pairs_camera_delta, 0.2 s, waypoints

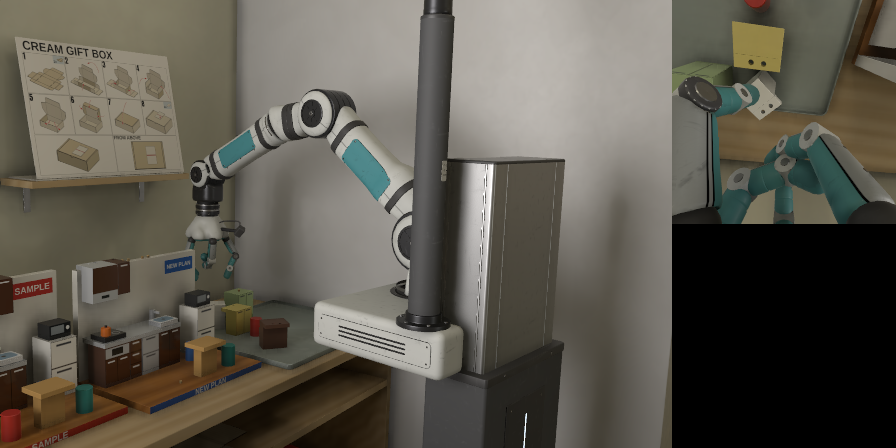R -326 125 1761, -4 99 14, -98 -1 -17, 63, tips 0 -49 146, -13 4 121, 20 28 146, -20 28 147, 20 7 93. Base. Camera 534, 3 -99 -14

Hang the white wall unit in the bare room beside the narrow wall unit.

position x=+4 y=+17 z=+24 rotation rx=+0.1 ry=-2.0 rz=-0.4 grip=-1 thumb thumb_x=+0 thumb_y=+0 thumb_z=+0 index index_x=-1 index_y=+1 index_z=-2 middle middle_x=+0 middle_y=+1 middle_z=+0 ring ring_x=-1 ring_y=+0 ring_z=+0 little little_x=+0 little_y=+0 little_z=+1 | base forward=+0 left=+0 turn_left=+0.0
